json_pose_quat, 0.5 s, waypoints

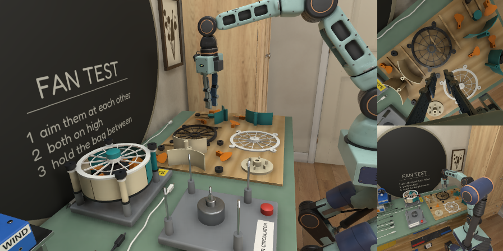R 581 19 175, 0 -5 -100, -36 -93 5, 25. Base. Camera 321 929 442, 35 -87 -36, -94 -35 -6
{"arm": {"position": [0.581, 0.019, 0.175], "rotation": [0.027, 0.983, -0.183, 0.004], "gripper": 0.025}, "base": [0.000, 0.000, 0.000]}

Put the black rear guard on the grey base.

{"arm": {"position": [0.645, -0.088, 0.126], "rotation": [0.032, 0.993, -0.118, 0.006]}}
